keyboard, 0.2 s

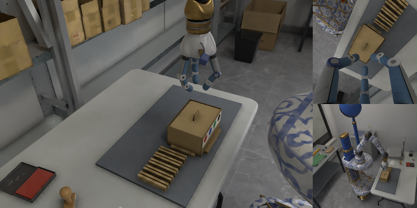R 101 385 624, 4 100 -1, -88 4 48, 31, tips 0 -24 146, 21 12 147, -20 11 147. Base. Camera 1147, -1 59 81, 100 3 0

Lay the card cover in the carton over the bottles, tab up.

esc
